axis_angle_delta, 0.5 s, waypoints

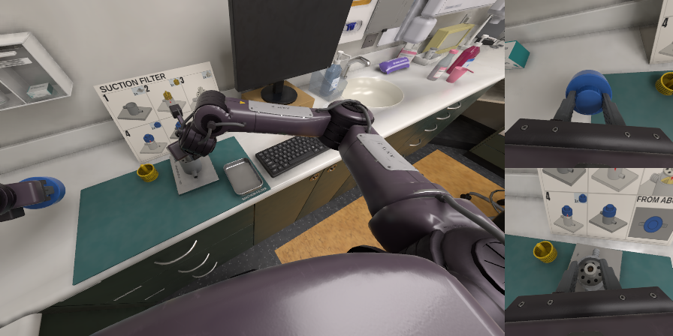R 574 87 142, 66 33 -68, 45 -89 0, 36. L 472 439 184, 63 33 -71, 19 -94 -27, 43. Base. Camera 127 -19 548, 59 -17 -79, -28 -96 0

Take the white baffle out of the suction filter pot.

right position: 0.9 0.3 -3.7; rotation: -0.72 0.65 -0.26 0.1
left position: 0.0 0.0 0.0; gripper: 3.3
base: 0.0 0.0 0.0
